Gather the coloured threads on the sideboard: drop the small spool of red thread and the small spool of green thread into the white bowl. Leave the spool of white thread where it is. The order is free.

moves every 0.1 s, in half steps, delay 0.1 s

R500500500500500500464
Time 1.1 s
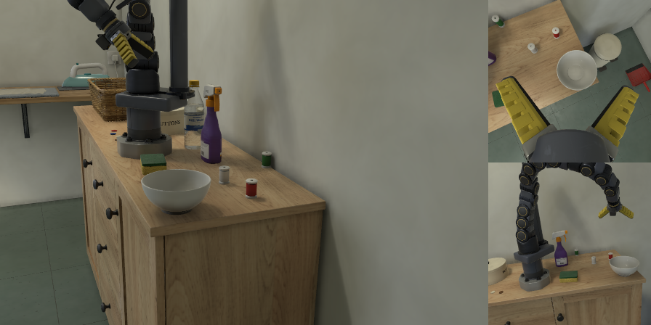C517 R449523505569573500494505400088e403462546

R509504504500498500500
R525512514500496500500
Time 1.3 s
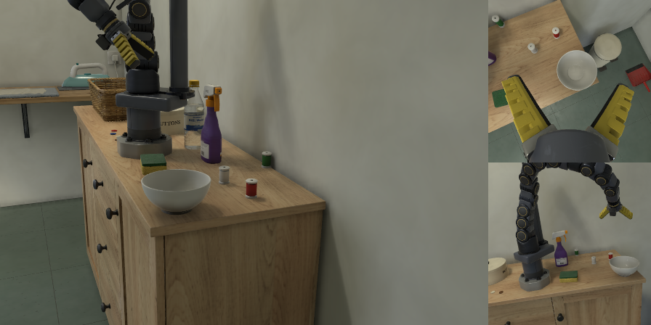C517 R449523505569573500494505400075e403462546

R546524528499492502500
R567536540499488502500
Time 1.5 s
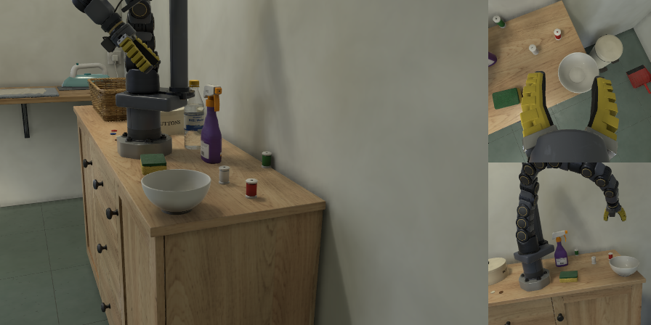C517 R451524506569573501496505400054e404463546

R576544549497486501500
R577548556498486499500
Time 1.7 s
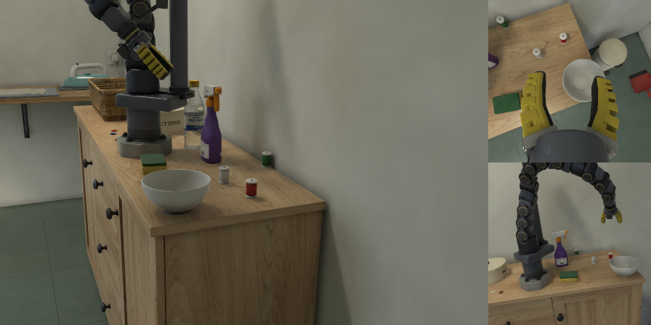C517 R460529511568573504501504400054e408463546

R576550560500486500500
R575552562499488502500
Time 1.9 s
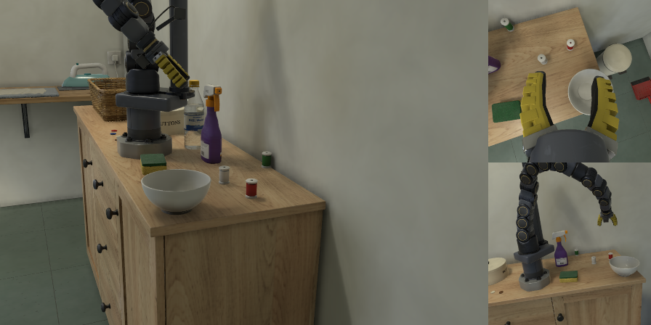C517 R469534518568573507506504400054e412466545

R572552563497488501500
R569552565498486499500
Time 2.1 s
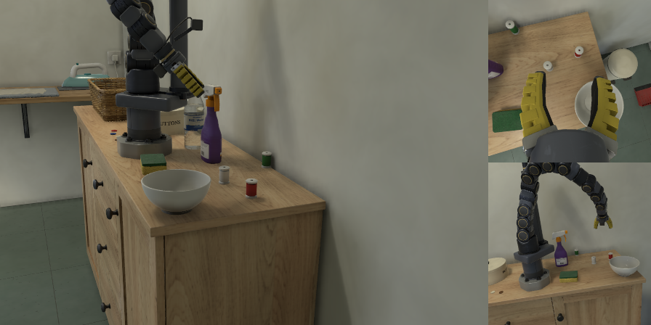C517 R477540525567574510511503401054e417468544

R566554566498486499500
R563554569500486500500
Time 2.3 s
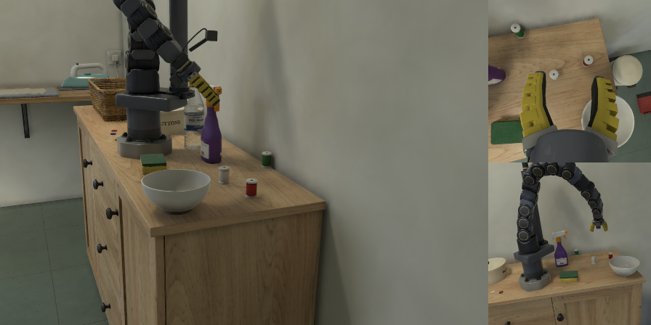C517 R484546532567573513517503401054e421472543

R558556569498486499500
R556558573498486499500
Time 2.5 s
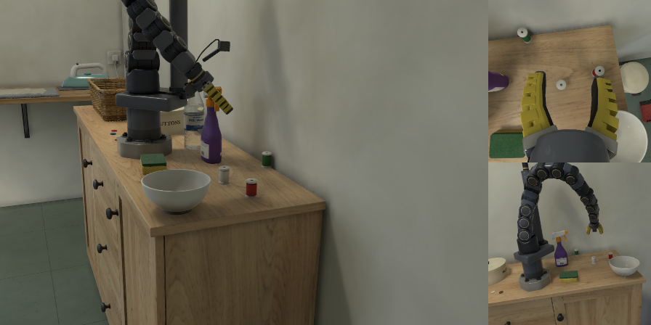C517 R489550537566574516520503402054e427476542

R552558573498486499500
R549562574500486500500
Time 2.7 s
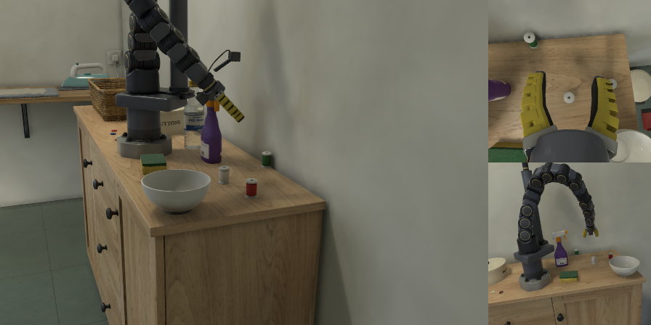C517 R497558547565573520527502404054e432482541

R546564577498486499500
R540566576498486499500
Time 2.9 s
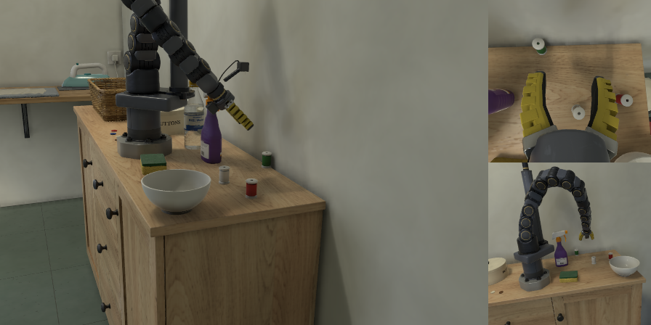C517 R501563553564573522531502405054e437489540

R533562571499486497500
R526560567499486497500
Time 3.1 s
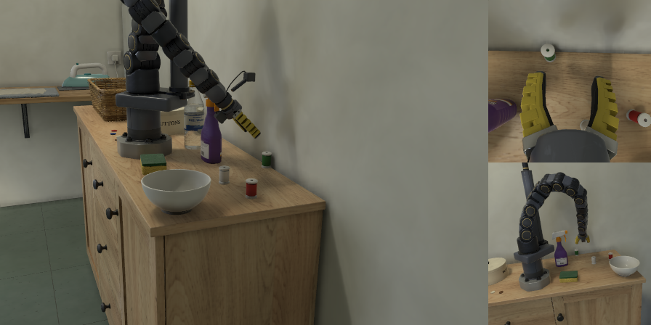C517 R506572564563573526537501407054e442497540

R517548552498488499500
R508534539500490500500
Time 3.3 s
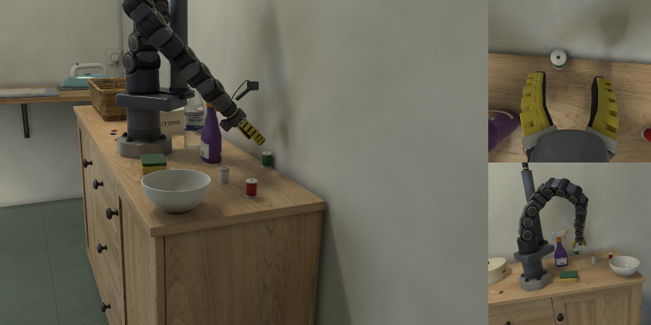C517 R509578570562573529542500409054e446505540

R504520520
hold
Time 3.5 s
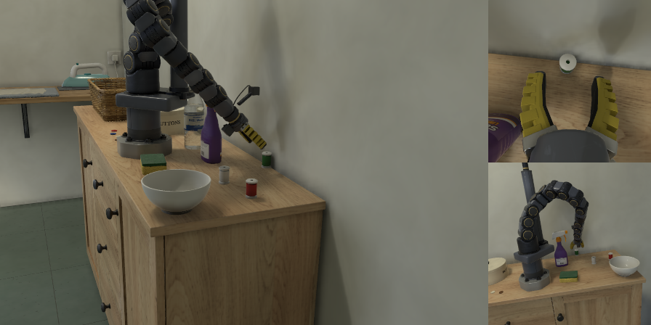C517 R509581574561573531545500411054e448509541

hold
hold
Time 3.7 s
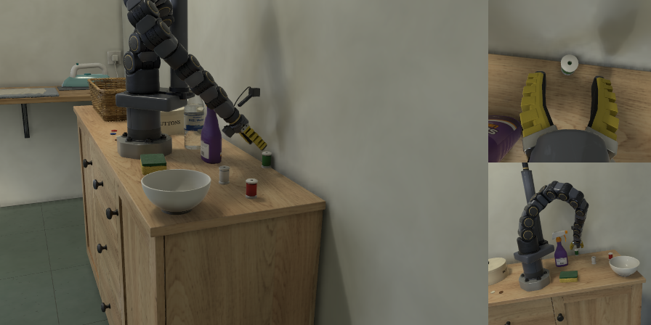C517 R509582574561573531545500411054e449511541

R500500500
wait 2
Re505496498
hold
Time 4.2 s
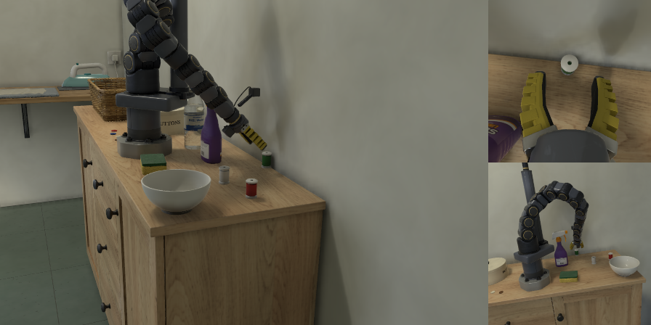C517 R509582574561573531545500411054e449511541

hold
Re507494499
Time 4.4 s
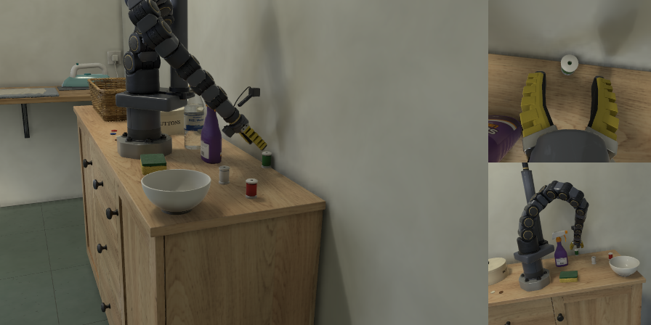C517 R509582574561573531545500411054e449510541

hold
Re509494500
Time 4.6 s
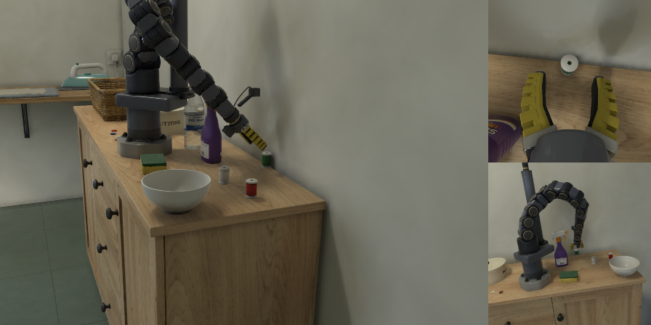C517 R509582574561573531545500410054e450510541

hold
R502498501e509494500
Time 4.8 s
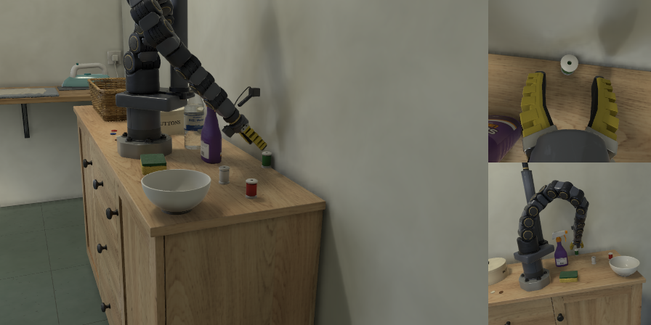C517 R509582574561573531545500411054e451509541

Re513490500
R499500502e516488499
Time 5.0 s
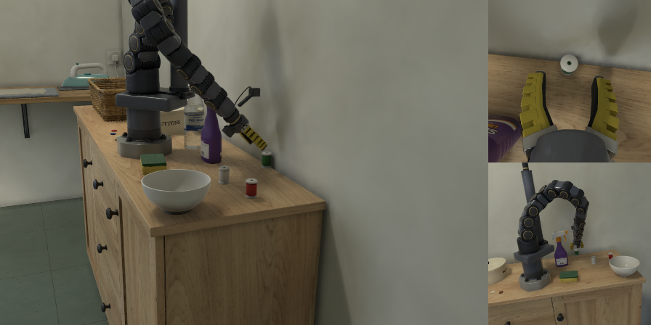C517 R510582574561573531545500410054e451509541

R499500502501500498500e521486499
R504504502e526490501
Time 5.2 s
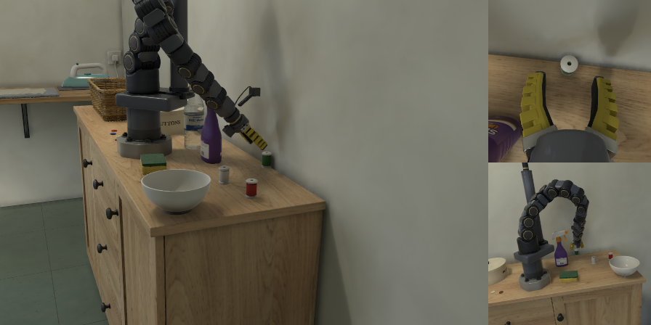C517 R509582574561573531545500411054e453507541

R511514505
R515526509
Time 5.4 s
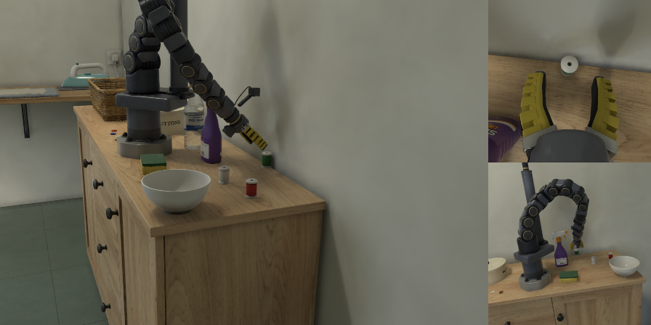C517 R510582574562572531545500411054e456506541

R521536512
R524538511
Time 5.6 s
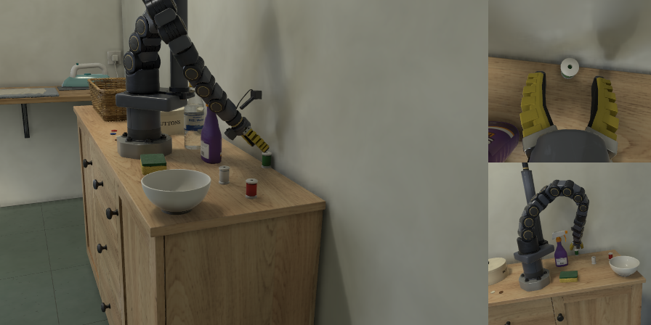C517 R511585575562572531545500411054e459508541

R521532508e537524511
R516526508e540514510
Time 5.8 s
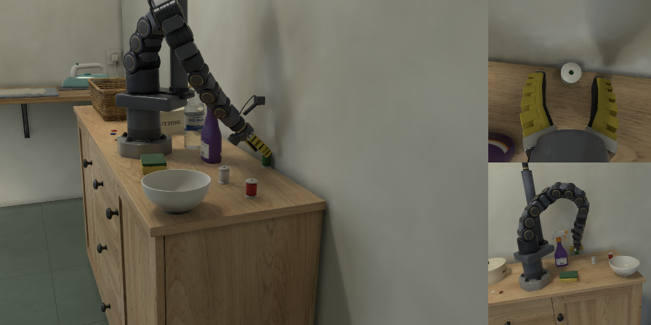C517 R514589577562572531545500411054e463512542

R510518507e533506509
R507510503e522502506
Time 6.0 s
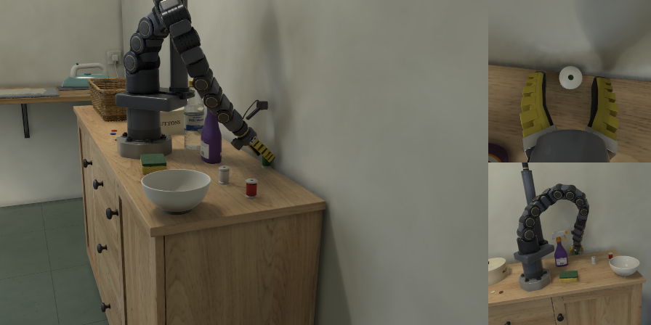C517 R516592577562573531545500411054e467514543

Re510500502
hold
